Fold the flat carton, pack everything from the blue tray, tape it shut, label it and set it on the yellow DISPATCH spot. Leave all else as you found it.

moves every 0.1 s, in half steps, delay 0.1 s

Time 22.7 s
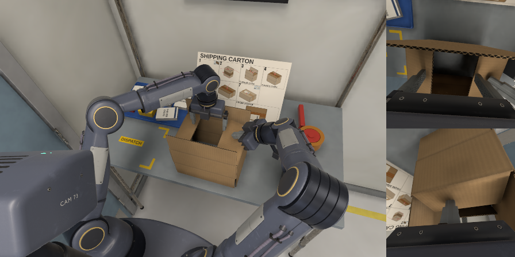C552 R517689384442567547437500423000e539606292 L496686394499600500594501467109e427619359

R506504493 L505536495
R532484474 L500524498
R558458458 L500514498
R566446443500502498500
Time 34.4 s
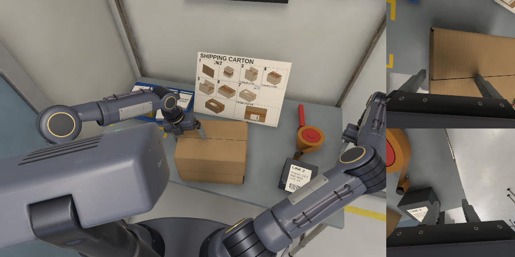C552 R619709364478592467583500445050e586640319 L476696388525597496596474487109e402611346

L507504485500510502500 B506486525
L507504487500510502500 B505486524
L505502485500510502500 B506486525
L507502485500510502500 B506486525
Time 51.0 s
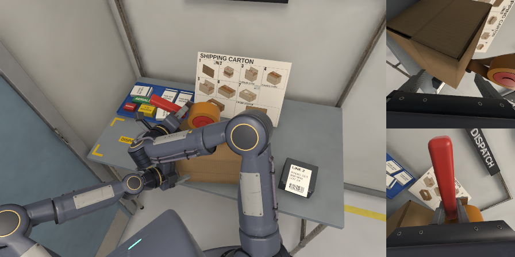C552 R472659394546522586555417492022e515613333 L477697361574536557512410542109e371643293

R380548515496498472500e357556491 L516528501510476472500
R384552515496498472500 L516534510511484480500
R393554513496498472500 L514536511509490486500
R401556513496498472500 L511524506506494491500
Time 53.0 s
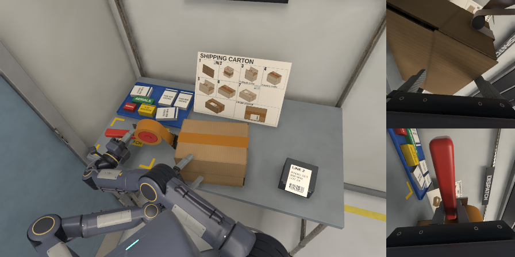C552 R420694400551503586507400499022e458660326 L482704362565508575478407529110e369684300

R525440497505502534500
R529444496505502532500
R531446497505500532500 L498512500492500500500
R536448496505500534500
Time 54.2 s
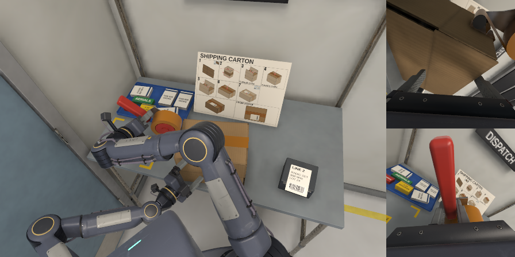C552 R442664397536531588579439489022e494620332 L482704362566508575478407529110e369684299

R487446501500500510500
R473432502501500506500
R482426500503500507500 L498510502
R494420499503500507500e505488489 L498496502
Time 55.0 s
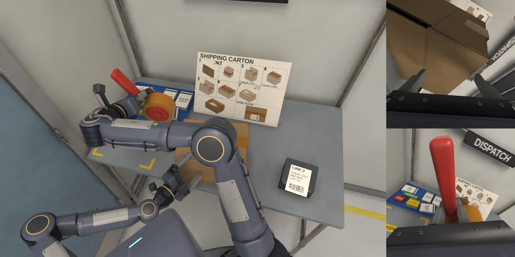C552 R441639398530535588589456487022e499613327 L479701361565510575478408531109e367677297

L401492466
R502498498500500500500 L396498481
L395500491
R503498497 L431500495
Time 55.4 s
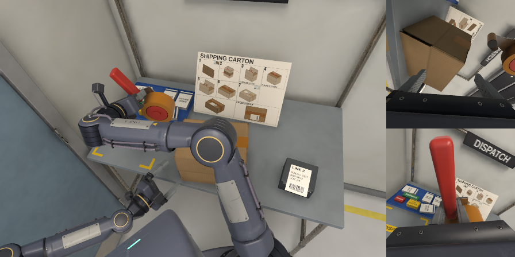C552 R441639398530535589589456487022e499613327 L457699353565510575478408532109e352677274

L474500498
hold
hold
hold
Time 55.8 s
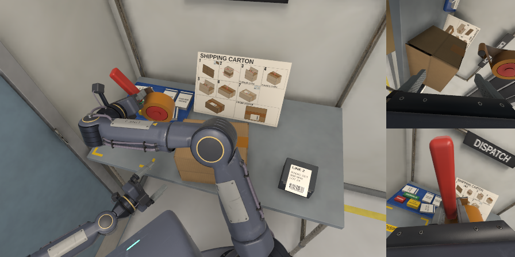C552 R441639398530535589589456487022e500613327 L448699353565510575478408532109e348679263

hold
hold
R507498497 L504498499
hold
hold
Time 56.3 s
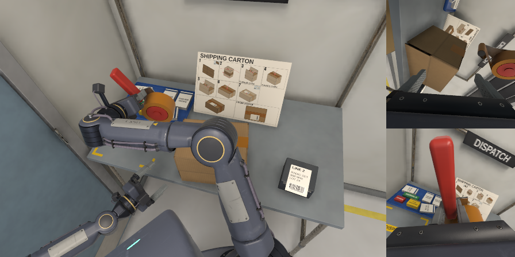C552 R441639398530535589589456487022e500613327 L448699353565510575478408532109e348679263

L502498498
hold
R517496496502504502500
R570494491507518516500
R619490487510530529500
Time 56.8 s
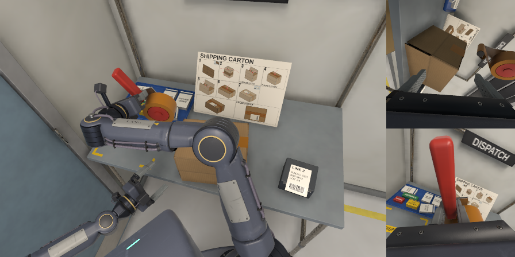C552 R444639397531535588590459485022e501613327 L448699353565510575478408532109e348679264

R647490485513536534500e591468485
R647490483513540536500e590472481
R641492484511540535500e584476471
R637492483511538535500
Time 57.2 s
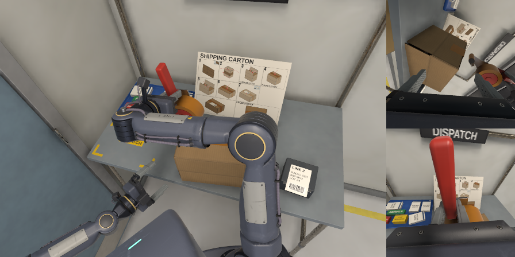C552 R474638394545537581589486457022e519606323 L449699353565510575478408532109e348679264

R643492482513540536500
R639494481511538533500
R641496482511538535500
R639498483513538536500
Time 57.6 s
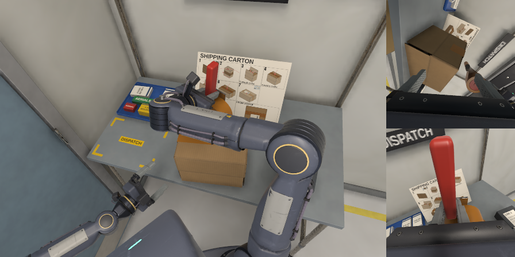C552 R504637391556544570574513434022e537600312 L449699353565510575478408532109e348679264

R639498481513540536500
R633500480511538535500
R637500481512538537500
R637500481513538536500
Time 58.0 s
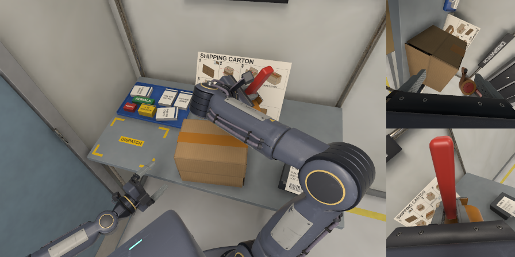C552 R534638388560555558545537419022e548597296 L449699353565510575478408532109e348679264

R635504483515540536500
R631516482514542538500
R623538482513542542500
R614558484515544544500
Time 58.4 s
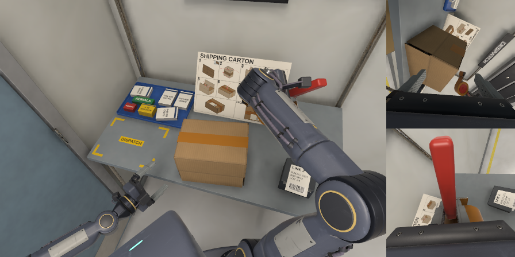C552 R564641384559567546505553415022e551596283 L449699353565510575478408532109e348679264

R603576486517546545500
R595590486517548545500
R591598485514548546500
R583596487515546544500
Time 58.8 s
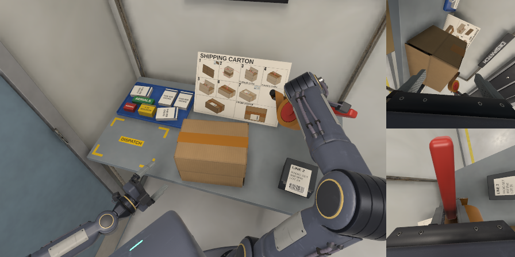C552 R586659382548580535458556429022e551596283 L449699353565510575478408532109e348679264

R576602488516548547500
R564604489517546545500
R551610491515544544500
R543614493515542542500
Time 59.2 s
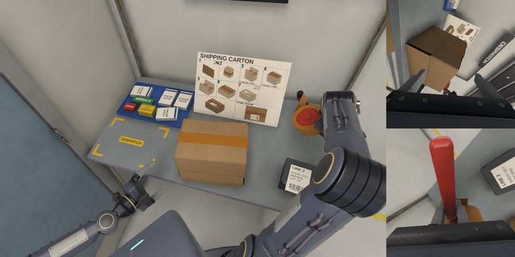C552 R602682380531590531420542457022e553598294 L449699353565511575478408532109e348679264

R538614496517542543500e552542554
R535614498517542543500e563552549
R534618495515542542500e570562544
R527618498514536538500
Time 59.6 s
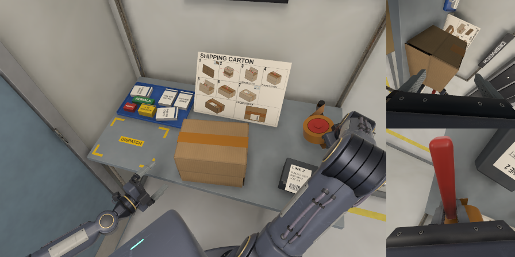C552 R612708379512593535402516491022e564607306 L449699353565511575478408532109e348679264

R516612500509522523500
R504602499506510511500
R494578499
R492552498502500502524
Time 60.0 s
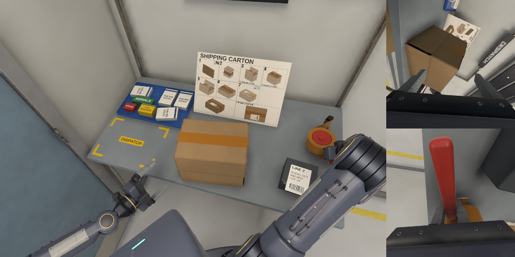C552 R616733379504592538400501507022e577621313 L449699353565511575478408532109e348679264

R492522500502498502500
hold
R497498497
hold
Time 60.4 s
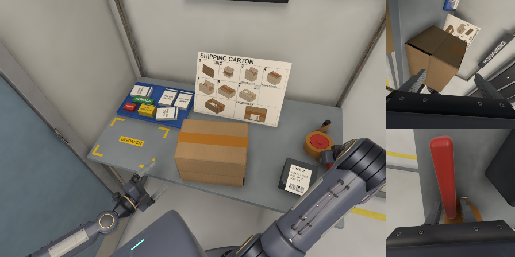C552 R615737379503592539400500507046e580626315 L449699353565510575478408532109e348679264

hold
R497494495
R497470485
R497446475
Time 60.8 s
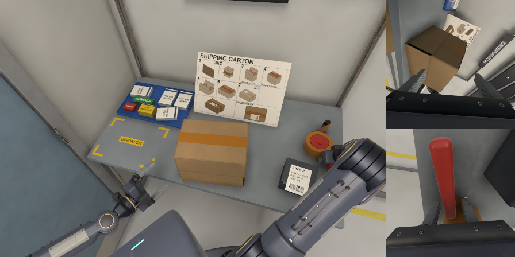C552 R615737379502592539400500507046e580625315 L449699353565511575478408532109e348679264

R498434471
R498442473
R500464484
hold
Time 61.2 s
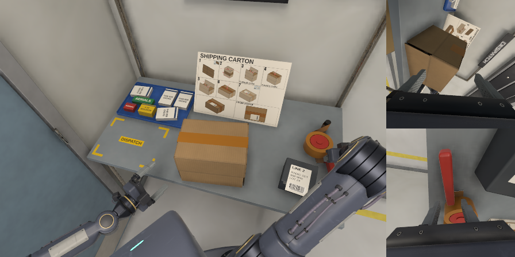C552 R615724373503592539400500507046e575617309 L449699353565510575478408532109e348679264

hold
hold
R498496498
hold
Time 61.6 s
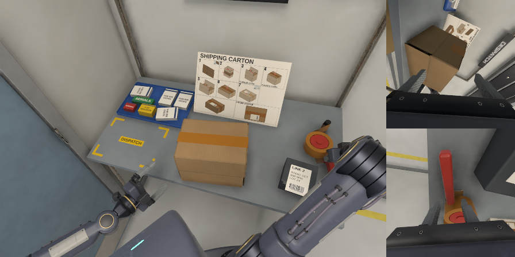C552 R615724373502592539400500507046e574616308 L449699353565510575478408532109e348679264

R496498499 L497498495
R493500503 L493498492500498500500 B501500497
R489498506500498500500 L490498490 B502499494
R482498508500496500500 L486500489500496500500 B503498491
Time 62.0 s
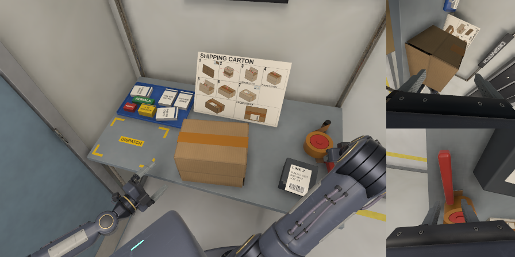C552 R614724373503592539400500507046e574616308 L449699353565511575478408532109e348679263

R477498511500494500500 L481500486500496500500 B503497489
R475498513500494500500 L478498481500494500500 B504497487
R468498514500494500500 L474498478502494500500 B505497484
R464498517500494500500 L471500475500494500500 B506497482
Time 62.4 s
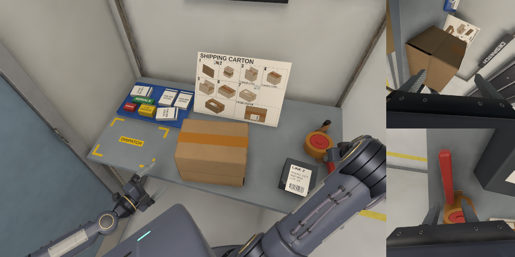C552 R614724374502592539400500506046e576616308 L449699353565511575478408532109e348679264

R461498520502492500500e496496501 L467500474500492500500 B506496480
R458498522502490500500e496496501 L465498472500490500500 B507496479
R459498520500492500500e490496506 L466498470500492500500 B507496478
R454498523500492500500 L462498469500492500500 B507496477
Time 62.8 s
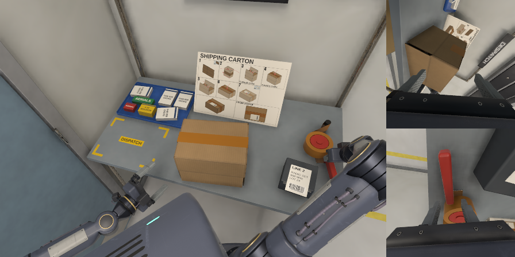C552 R614724373502592539400500506046e578615307 L449699353565511575478408532109e347679265

R454498523500490500500 L462498469502490500500 B507495477
R454498523500490500500 L464498470502490500500 B507495478
R456498523500490500500 L465500472500492500500 B507496478
R458498522500492500500 L465500472500492500500 B507496478
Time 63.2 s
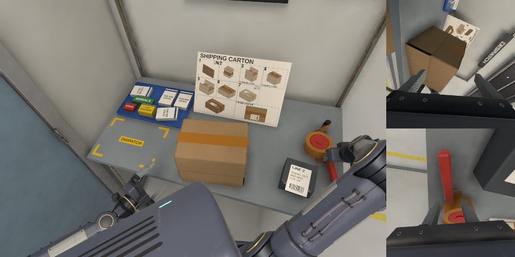C552 R614724374502592539400500506046e581614306 L448699353565511576478408531109e348679263

R459498520500492500500 L465498472500492498500 B507496479
R461500518500492500500 L469498475500492498500 B506496481
R466498517500492500500 L472500478500492500500 B505496482
R470498516502494500500 L476500480500494500500 B505497484
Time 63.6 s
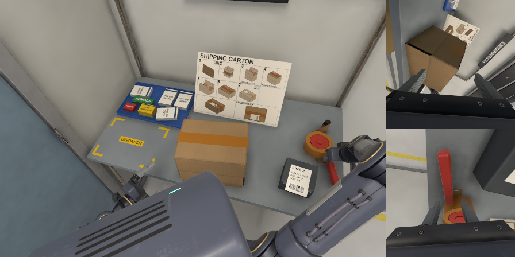C552 R614724373503592539400500506046e583613305 L448699353565510575478408532109e349681261

R475498513502496500500 L479498483500496500500 B504498487
R477498509500496500500 L481498486500496500500 B503498490
R485498505 L485498486 B503498492
R491498504500498500500 L492498492500498500500 B502499494
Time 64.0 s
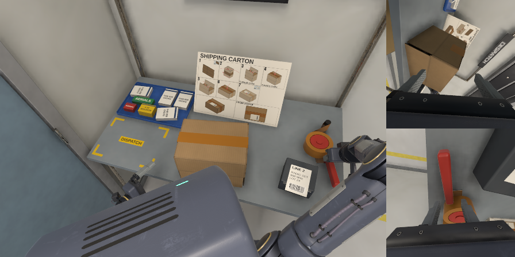C552 R614724373503592539400500507046e584613305 L448699353565510575478408532109e351681259

L497500497
hold
R498498498
hold
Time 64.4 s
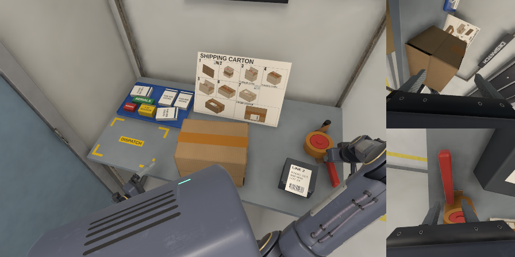C552 R614724373503592539400500507046e585613305 L448699353565510575478408532109e352682258

hold
R497454497498490498504
R492416498495474495517
R484426497490446490500
R481460494485418484531
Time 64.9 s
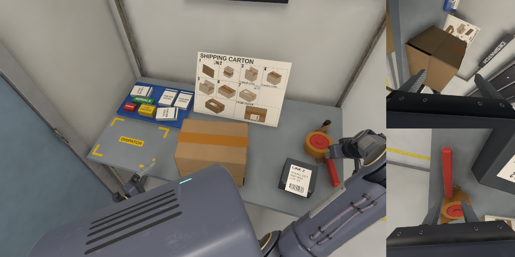C552 R613715374501593538400502497046e581609302 L449699353565511575478408532109e352682258

R479476495483406482500
R479478493482404482531
R479478493482402482500
R479478493483404484515
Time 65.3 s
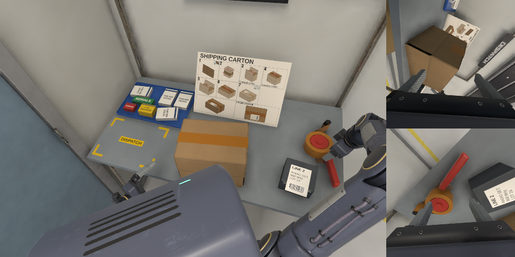C552 R609708372493597523425510435089e581608301 L449699353565511575478408532109e352682258

R477478493483400484500e505506507
R474478496487400483506 L500498500504502501500
R459480499500404490500 L497498514521512509500
R436480502512404501500 L494500529539524519500
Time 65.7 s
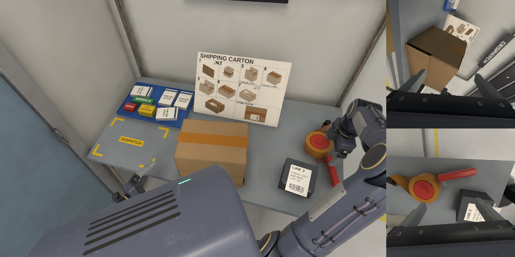C552 R604703372495600506489506401110e581609303 L449699353566510575478407531109e352682258

R416482502522408513500 L490502537548528523500
R403484503528412521500 L492504537548528523500
R399486504531412525500 L492504535548530523500
R397484504533412526500 L492504535548530523500
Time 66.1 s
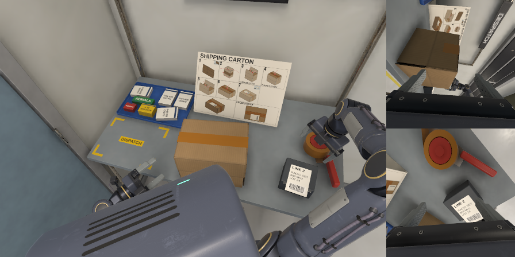C552 R587700373482597514556522420110e580606297 L447699361578498562497400501109e359711259

R395484504535412528500e522514493 L492506535551530521500e532556570
R400484500535414528500e530522503 L495506534549530521500e508510577
R410492501540418525500e533526507 L493506533548530523500e498490582
R424502502549428521500e538530506 L493504533548528523500e506490583
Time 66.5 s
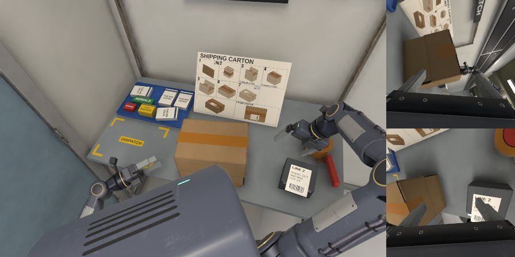C552 R564696374453587516584549478110e584609296 L445701369591493541509407464109e365723274

R442512504559436519500 L495506532550528523500
R457520507568444519500 L501508531550528523500
R466524507569450519500 L512510531548528523500
R466524505572450518500 L520510529548530523500
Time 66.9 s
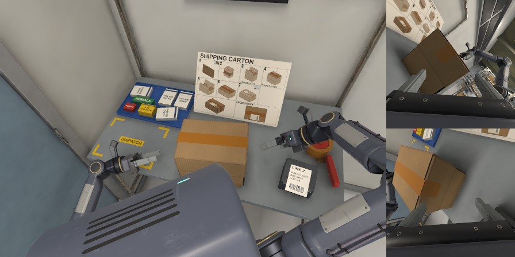C552 R550699375433571521572556542110e593617296 L444703377598498518511429430109e368721292

R464524504572450518500 L527508528548530523500
R465524502570450517500 L531510527548528523500e529472580
R467524501570450517500 L533510528548528523500e533472575
R468522497566452517500 L531510527550528523500
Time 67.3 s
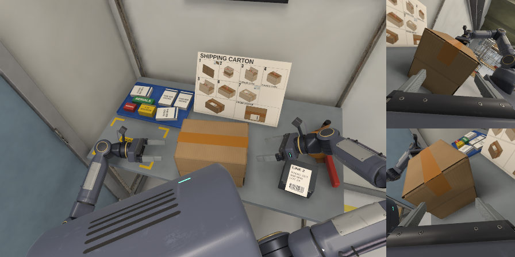C552 R543704377416548524540528587110e609638296 L449705384599512497502461408109e373715311

R480512498541472511500 L529510527548528523500
L527510526547528520500
L515506516528516512500
L503502503509504504500
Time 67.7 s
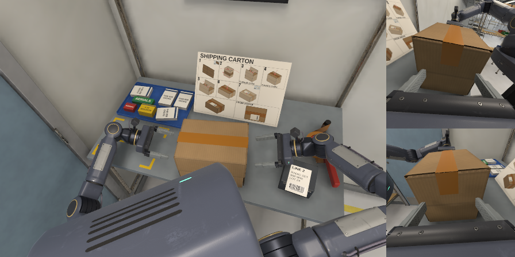C552 R538708377407534517518500598110e615655299 L456708390593532484484496401109e380706326

R498500498500500500500
R498500498
hold
hold
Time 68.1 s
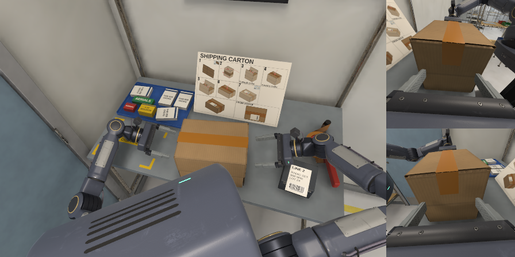C552 R538708377407534517518500598110e615656299 L456708391593534483482500402109e381705327

R498498498
hold
R498498500
L498500498
R498498498
hold
R488498497 L509496496
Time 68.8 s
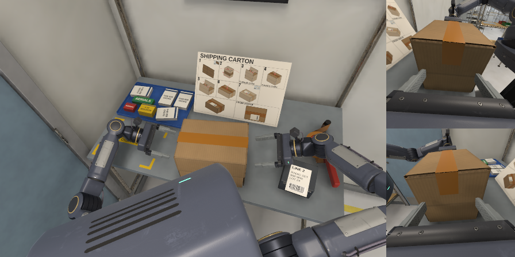C552 R538708377407534517518500598110e615655299 L456708391593534483483500402109e381705327

R469498499 L530496492
R459498501 L541498489
R463500502 L535498491e513512505
R475498501 L522496493
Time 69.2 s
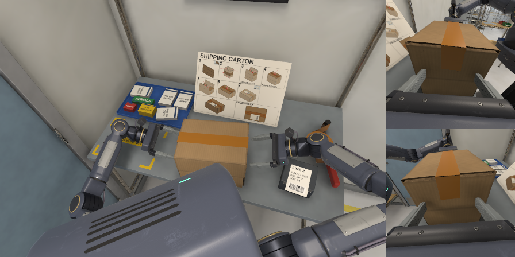C552 R533708377407534517518500598110e614656301 L462708390593534483482500402109e382706327

R490494500 L509494496
R490482498496500501500 L509482496496500499500
R488462497487502505500 L509464498486502499500
R486452497473502512500 L509456498470502497500
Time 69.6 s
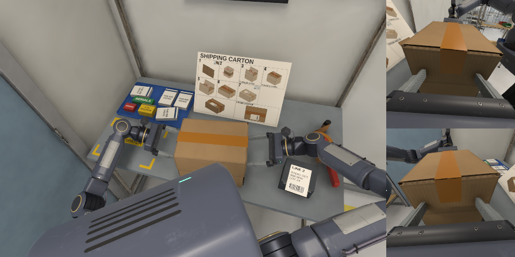C552 R531706378407534516518501598110e614654302 L464706389592534483483498402109e383706328

R486454499457504519500 L508456500453500498500
R485464501441506526500 L508464502437498498500
R484472500430510532500 L508472502424496500500e525490524
R482484498421514534500 L508486502416494500500e525504518
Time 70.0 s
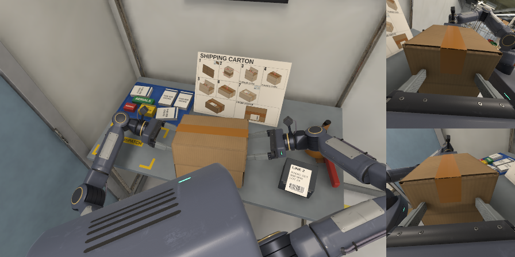C552 R530698378404526509518533593110e612651305 L463698390593526473482467407109e385699333

R482498498419518531500 L507500504414490502500e517512508
R482510498417520531500 L507512504413488505500e508516500
R482522500414522530500 L507522506410488509500e503518495
R482528500414524526500 L507528506413486514500e494516490
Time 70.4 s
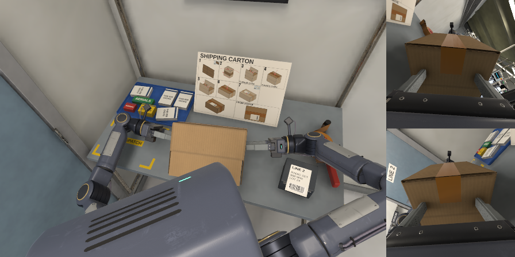C552 R528698378401507511512583555110e611654307 L463698392594507468488417445109e389701335

R480530498414526526500 L505530505412486518500e487510485
R482528498413528522500 L503530503413486522500e483502486
R484524499414528518500 L503526505417486525500
R484524499413528516500 L503524505416486529500
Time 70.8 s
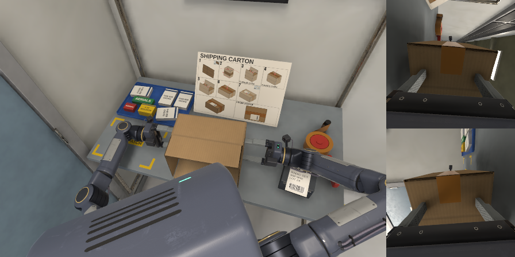C552 R527704378404500528498600493110e612655307 L462704394597500476502400507109e386703332

R484520497413526514500 L503520505419488531500
R484518499414524510500e478446507 L503520505422490536500e490456508
R486518499414522508500 L505520505424492539500e502452517
R486520499417518506500 L505524505426494539500
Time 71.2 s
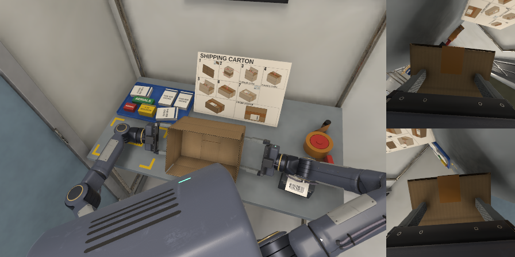C552 R525710378411514543481575436110e609646306 L461709397598510483519426564109e382696331

R486524499421514505500 L505528503432496538500
R488530499427510505500 L504532501439498536500
R490534500436506504500 L506536499444500533500
R489534502452504504500 L506536499459500526500
